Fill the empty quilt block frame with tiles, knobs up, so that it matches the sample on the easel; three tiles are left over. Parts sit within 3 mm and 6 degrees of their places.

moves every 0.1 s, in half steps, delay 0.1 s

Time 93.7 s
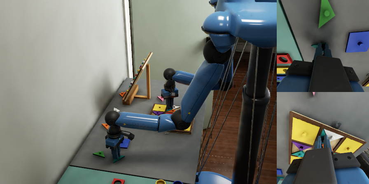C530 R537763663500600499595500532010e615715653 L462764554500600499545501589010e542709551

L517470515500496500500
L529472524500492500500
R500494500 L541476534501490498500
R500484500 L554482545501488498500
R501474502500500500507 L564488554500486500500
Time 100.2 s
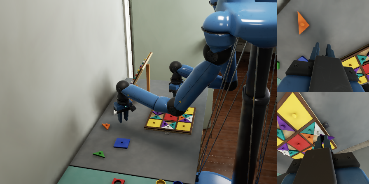C530 R549755666505600497560499580010e622714650 L463756624493599514589500546025e536703574

R497516474501498498500 L415500508505542503500
R499518487 L440506507503530503500
R501518496502500499500 L464512505504520501500
L484510504
hold
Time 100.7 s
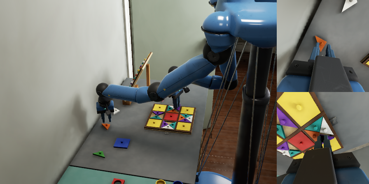C530 R548759660507600498558497581010e622714652 L443758625498598520599499511025e515685580

L499500502499500502500
hold
R500502500
R500506500 L501510502500494500500
R502508501 L503522505500488500500
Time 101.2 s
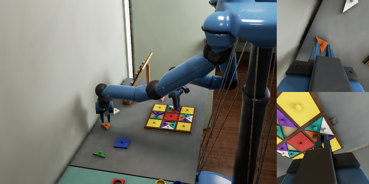C530 R548760660507600498558497581010e622714652 L442758626498598520599500510025e514684580

R502508501 L501524504500490500500
R500508500 L501520502500494500500
R496504501 L500516500
R493500502 L500512500500500500475
R496502501501500504500 L500506500
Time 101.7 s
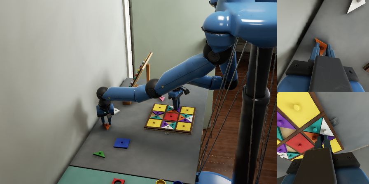C530 R548762660507600498558497581010e622714652 L442764626496598520598500517025e513682581

R498502499502500509500
R502500499502500509500
R504500499502500507500
R504506499501500504500
R502510499
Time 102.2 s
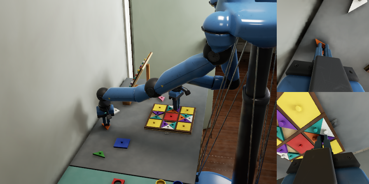C530 R547762660502600500558499581010e625713652 L442765626496598520598500517010e512682581

R502508499
hold
hold
R502502499500500500514 L500484500
R502500499500500500508 L502466501500498500500
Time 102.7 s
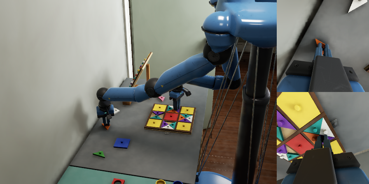C530 R548763660500600500558500581010e626713652 L442764626497598520599500517010e512682581

L512462503500490500500
L525464507500478500500
R500498500 L545472510500462500500
R500494500 L562480515500448500500
R500484500 L582490520500432500500
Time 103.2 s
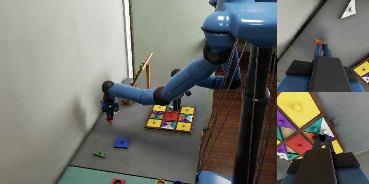C530 R548763660500600500558500581018e627713652 L449755628491598519592501539010e522692579

R499474502498500499507 L596498521499418498500
R498468516 L602502521499414498500
R497466534 L604502522501414498500
R493476558 L604502522501412498500
R489490582 L604502522499412498500
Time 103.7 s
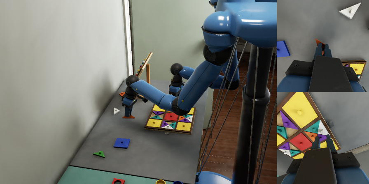C530 R547755665500600499558501581025e624714651 L476754634481598507537500593010e545706577

R486496608502500501500 L604502522499414498500
R486500623 L604502522501414498500
R486500614 L606502522501412498500
R489500594 L604502522501416498500
R492500568 L592502518501426498500
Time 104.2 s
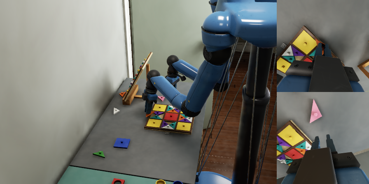C530 R543755694500600499558501581025e609716651 L505754640483598492456500590010e557710578

R495500542 L575502514501438498500
R497500520 L553506510499456496500
R498498506 L535514507496472493500
L518520503496484493500
L506520500495494495500
